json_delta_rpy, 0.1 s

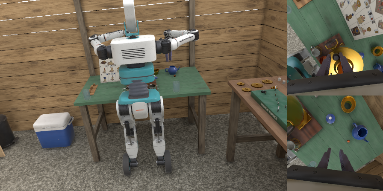R 461 -300 958, 0 0 -100, 68 -74 0, 35. L 377 65 1020, 0 -1 -100, 94 -35 0, 35. Base. Camera -1606 -114 1619, 89 4 -45, 0 -100 -10

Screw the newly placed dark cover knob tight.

{"left": {"position": {"x": 1.9, "y": -0.6, "z": 0.1}}}
